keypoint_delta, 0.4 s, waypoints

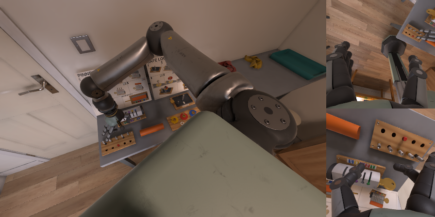R -240 582 270, 1 100 -2, -72 -1 -70, 63, tips 0 -46 143, 23 101 130, 0 35 135, -23 98 133. L -504 260 16, 0 100 0, 75 0 66, 126, tips 0 76 145, 23 -74 147, 0 -74 147, -23 -74 147. Base. Head -41 56. Camera 691, 0 83 56, 100 0 0

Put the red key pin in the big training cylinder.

R487515439497500486499500516t500510488i500502499m500498498r500505495 L500500500500500499500500499
